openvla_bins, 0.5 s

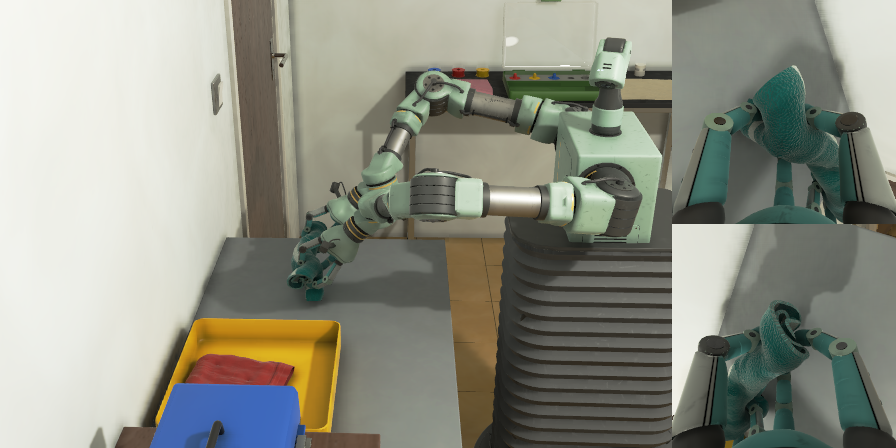R -53 43 2197, -68 64 37, 73 63 26, 32, tips 0 -28 147, 18 11 146, -19 11 146. L -64 118 2049, -67 64 37, -74 -63 -26, 37, tips 0 26 147, 22 -14 146, -24 -14 146. Base. Camera 1891, -2 -89 -45

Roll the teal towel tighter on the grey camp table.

122 130 130 130 118 149 53 128 128 128 128 128 128 128 128 128 122 130 130 130 117 148 63 128 128 128 128 128 128 128 128 128 128 128 128
